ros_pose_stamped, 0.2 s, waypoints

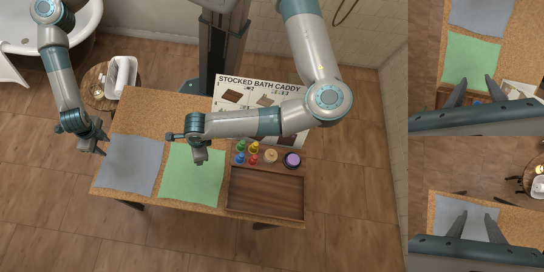R 706 -129 879, -2 0 -100, -92 -40 2, 51. L 569 238 954, -1 0 -100, -75 -66 0, 54. Base. Camera 824 390 1858, -34 -17 -92, -49 87 2
right_pose: {position: {x: 0.7064, y: -0.1291, z: 0.8792}, orientation: {x: 0.836, y: -0.549, z: -0.008, w: 0.005}}
right_gripper: {position: 0.0513}
left_pose: {position: {x: 0.5690, y: 0.2378, z: 0.9539}, orientation: {x: 0.910, y: -0.415, z: -0.004, w: 0.000}}
left_gripper: {position: 0.0542}
base: {forward: 0.0000, left: 0.0000, turn_left: 0.000}

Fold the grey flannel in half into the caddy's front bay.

right_pose: {position: {x: 0.7310, y: -0.1246, z: 0.8387}, orientation: {x: 0.811, y: -0.585, z: -0.001, w: -0.001}}
left_pose: {position: {x: 0.6113, y: 0.1652, z: 0.9526}, orientation: {x: 0.868, y: -0.496, z: -0.004, w: 0.001}}
left_gripper: {position: 0.0512}
